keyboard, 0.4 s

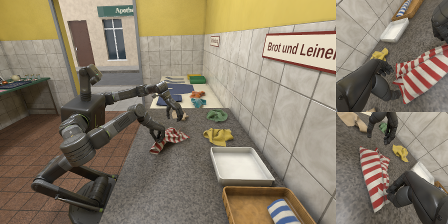R -73 521 793, -1 100 0, 94 1 34, 0, tips 15 35 124, 22 47 125, 6 48 126, -12 48 122, -28 49 109. L 23 491 986, -1 100 0, -84 -1 55, 58, tips 15 -11 125, 21 -83 126, 4 -84 126, -12 -84 121, -28 -86 109. Base. Camera 604, -1 41 91, 100 3 0

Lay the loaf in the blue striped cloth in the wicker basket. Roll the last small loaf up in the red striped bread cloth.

L> d49 f26 s35
